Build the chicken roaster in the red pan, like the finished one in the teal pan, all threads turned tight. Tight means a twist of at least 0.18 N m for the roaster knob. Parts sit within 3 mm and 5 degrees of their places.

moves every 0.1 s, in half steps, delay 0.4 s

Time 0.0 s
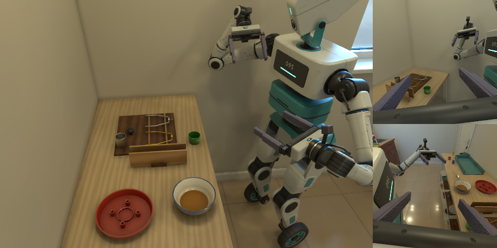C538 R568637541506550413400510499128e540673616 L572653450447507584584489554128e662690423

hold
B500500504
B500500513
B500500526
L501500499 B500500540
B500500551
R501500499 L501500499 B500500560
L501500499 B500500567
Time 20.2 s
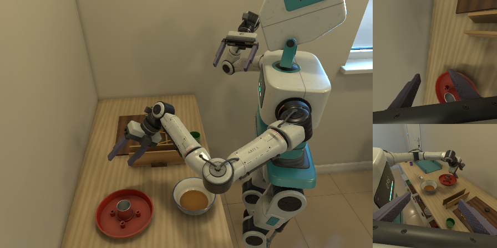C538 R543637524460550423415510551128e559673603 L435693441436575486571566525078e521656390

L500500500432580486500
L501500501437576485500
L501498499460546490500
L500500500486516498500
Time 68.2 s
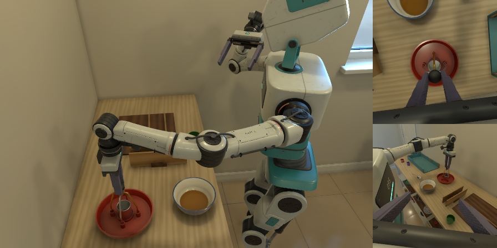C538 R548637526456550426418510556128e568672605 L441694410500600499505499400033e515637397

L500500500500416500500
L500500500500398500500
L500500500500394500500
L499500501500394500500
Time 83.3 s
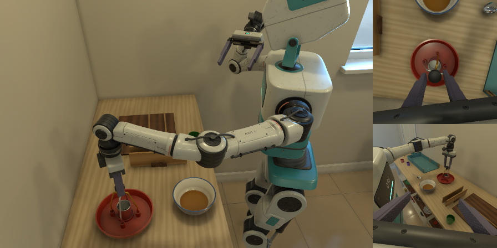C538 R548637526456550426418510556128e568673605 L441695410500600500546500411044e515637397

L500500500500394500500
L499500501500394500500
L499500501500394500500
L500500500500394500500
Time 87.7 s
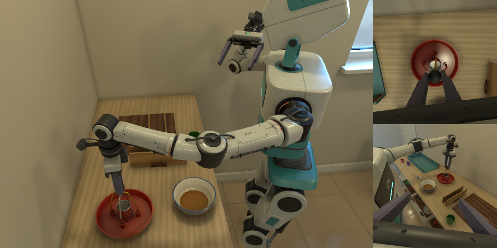C538 R548637527456550426418510556128e568673605 L441695410500600500490500600033e515638397

L499502499500608500500
L497502500500606500500
L499502501500606500500
L500502500500606500500
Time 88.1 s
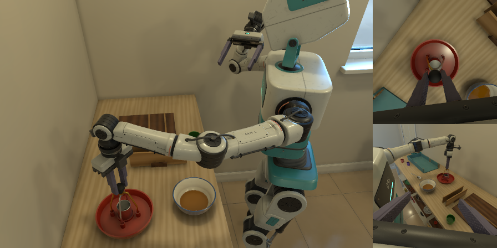C538 R548637526456550426418510556128e568673605 L441695410500600500565500576033e515637397

L500502500500606500500
L500502500500608500500
L500502500500608500500
L500502500500606500500
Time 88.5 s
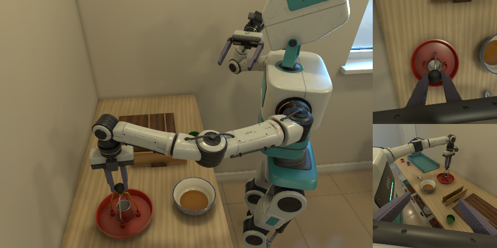C538 R548637526456550426418510556128e568672605 L441695410500600500600500506033e514637398

L499502501500606500500
L499502501500606500500
L500502500500600500500
L500502500500564500500
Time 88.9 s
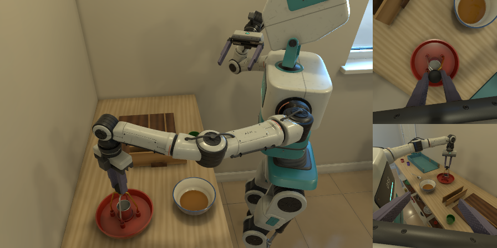C538 R548637527455550426418510556128e568672605 L441695410500600500574500432033e514637397

hold
hold
hold
L500502500500500500511
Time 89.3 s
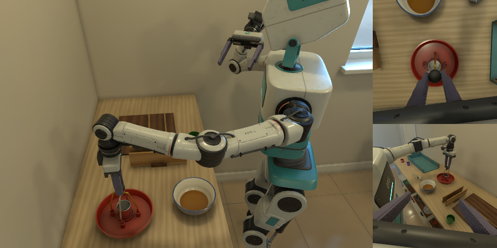C538 R548637526456550426418510556128e568672605 L441695410500600500509500400033e514637397

hold
hold
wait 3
L500500500500474500500
L499500499500430500500
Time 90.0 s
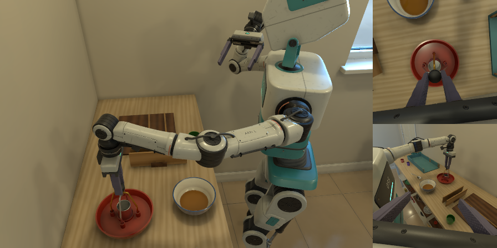C538 R548637527456550426418510556128e568672605 L441695410500600500505500400033e515637397

L499500501500400500500
L499500501500392500500
L500500500500390500500
L500500500500390500500
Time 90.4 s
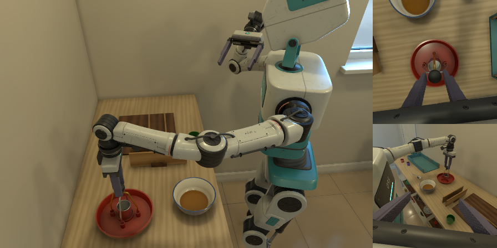C538 R548637526456550426418510556128e568672605 L441695410500600500512500401044e515637397

L500500500500390500500
L500500500499390501500
L500500500499390501500
L500500500500390500500
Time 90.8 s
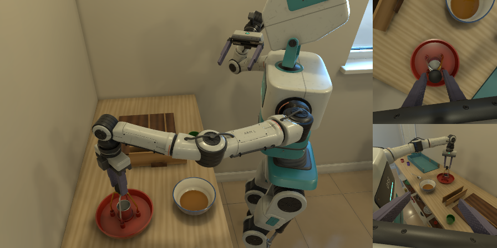C538 R548637527456550426418510556128e568672605 L441695410501600500579500438044e514637398

L500500500500390500500
L500500500500390500500
L500500500500390500500
L500500500500390500500
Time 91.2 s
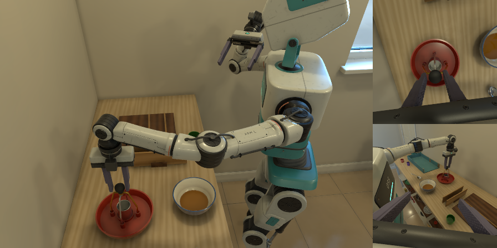C538 R548637526456550426418510556128e568672605 L441695410500600500599500516044e514638397

L500498500500390500500
L500498500500390500500
L500500500499390501500
L500500500499390501500e503492494
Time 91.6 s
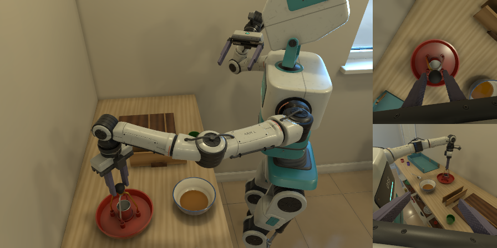C538 R548637526456550426418510556128e568672605 L441695410500600500555500584044e514638398

L501500499500390500500
L500498500500390500500
L500500500500390500500
L500500500500390500500
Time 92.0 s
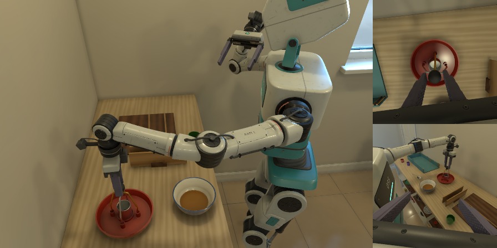C538 R548637526456550426418510556128e568672605 L441695410500600500475500597044e514638398

L500500500500390500500
L500500500500390500500
L500500500500390500500
L500500500500390500500
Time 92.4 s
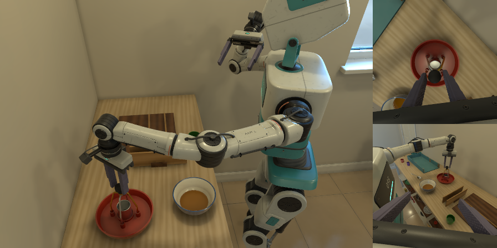C538 R548637526456550426418510556128e568673605 L441695410500600500412500547044e515637397

L500500500500390500500
L500500500500390500500
L500500500500414500500
L500500500500458500500
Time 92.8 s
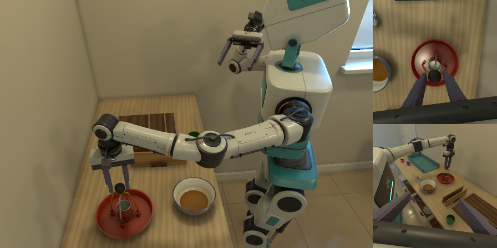C538 R548637526456550426418510556128e568673605 L441695410500600500406500467044e515638397

hold
hold
L500500500500500500460
L500500500500500500460
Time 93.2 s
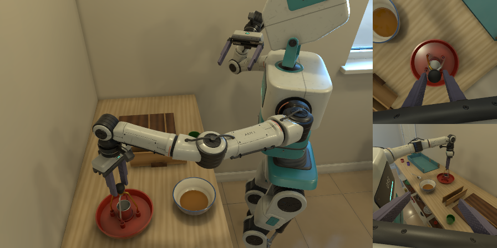C538 R548637526456550426418510556128e568673605 L441695409500600500455500411044e515638397

L500500500500500500460
L500500500500500500467
hold
hold
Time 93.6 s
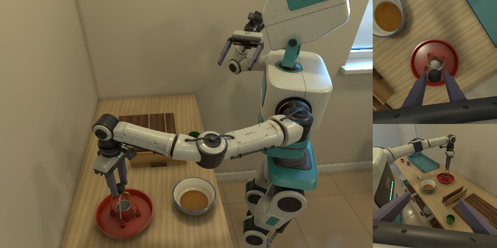C538 R548637526456550426418510556128e568673605 L441695410500600500459500409041e515638397

L500500500500524500500
L500502500500568500500
L500502500500596500500
L500502500500604500500
L500504500500606500500
L500504500500608500500
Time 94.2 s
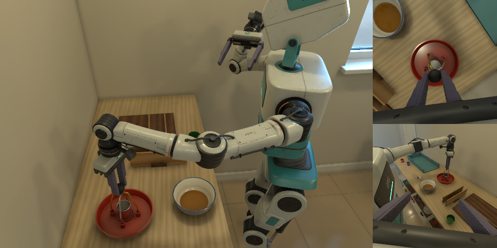C538 R548637526456550426418510556128e568673605 L441695410500600500453500412033e515638397

L499504499500608500500
L499506499500606500500
L499506499500606500500
L499506499500606500500
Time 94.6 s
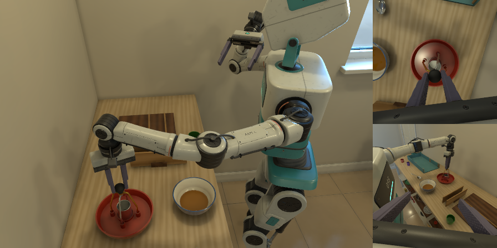C538 R548637527455550426418510556128e568673605 L441695410500600500405500468033e515638397

L499506499500606500500
L499506499499606501500
L499506499499608501500
L499506499500608500500
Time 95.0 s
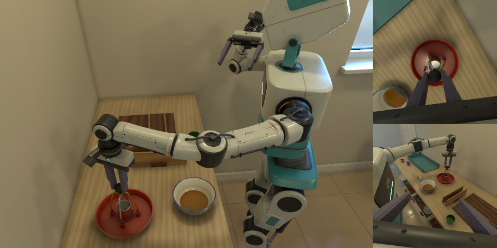C538 R548637527455550426418510556128e568673605 L441695410500600500411500546033e514638397

L499506499500606500500
L500506500500606500500
L500506500500606500500
L499506501500608500500
